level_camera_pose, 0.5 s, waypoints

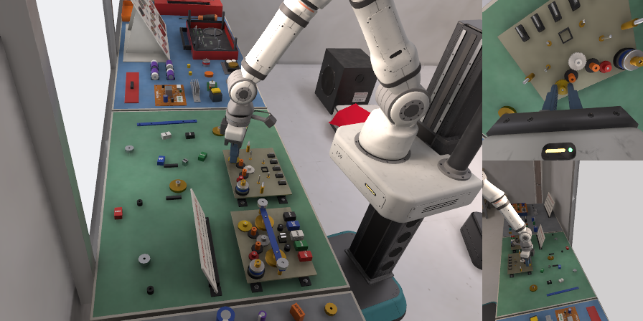R 52 686 860, 1 100 0, -19 0 -98, 19. Base. Camera 730, 7 63 77, 99 -10 0
R513672465501600500481500402019 B500500500

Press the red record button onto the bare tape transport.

R512666464501600500482500402041
